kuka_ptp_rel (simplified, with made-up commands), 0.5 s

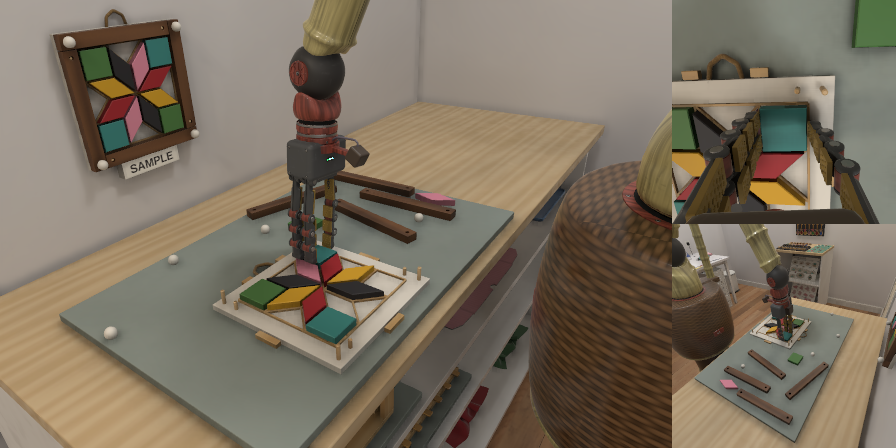R joints -13 22 36 96 14 25 -4, 532 144 59, -1 10 -99, 7 -99 -10, 50. Torso joints 292. Base. Camera 17 668 477, 59 -66 -46, -76 -65 -4

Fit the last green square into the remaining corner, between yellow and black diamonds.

PTP_REL {A1 0.15, A2 -0.80, A3 -0.38, A4 0.42, A5 -0.37, A6 0.75, A7 0.26}
GRIP(56.4)
